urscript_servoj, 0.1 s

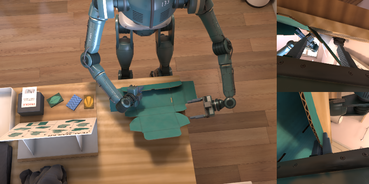R joints 37 20 -52 68 94 -99 138, 359 -55 788, -64 53 -56, -67 -3 74, 3. L joints 38 31 -37 43 119 -84 72, 510 205 802, 1 -94 -33, 100 1 0, 80. Torso joints 411. Base. Camera 965 -155 2323, -36 5 -93, 8 100 2
servoj([0.6532, 0.3473, -0.9035, 1.1826, 1.6456, -1.7323, 2.4023]) # right
rq_move(249) # right
servoj([0.6615, 0.5437, -0.6483, 0.7499, 2.0756, -1.4743, 1.2523]) # left
rq_move(70) # left
set_torso([0.411])
set_base([0.000, 0.000, 0.0000])

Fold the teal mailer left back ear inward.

servoj([0.6471, 0.3555, -0.9035, 1.2031, 1.6364, -1.7197, 2.4031]) # right
rq_move(255) # right
servoj([0.6279, 0.5483, -0.6624, 0.8144, 2.0884, -1.4193, 1.2729]) # left
rq_move(77) # left
set_base([0.000, 0.000, -0.0001])
